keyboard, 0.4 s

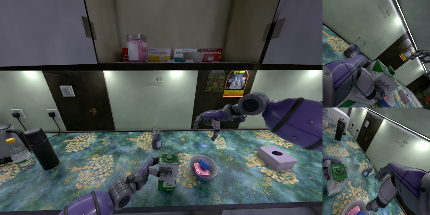R 200 303 412, -11 99 9, -62 -14 77, 74, tips 15 2 125, 24 91 125, 6 91 125, -10 40 66. L 32 460 361, 99 13 10, 10 0 -100, 54, tips 16 -12 124, 21 -81 125, 4 -81 125, -13 -82 122. Camera 1411, 0 40 92, 100 0 0

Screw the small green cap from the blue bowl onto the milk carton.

R> d54 r16 w19 i2 q8 j1 L> z4 thumb 3 18 2 index 0 -12 1 middle 0 -10 1 ring 0 -6 0
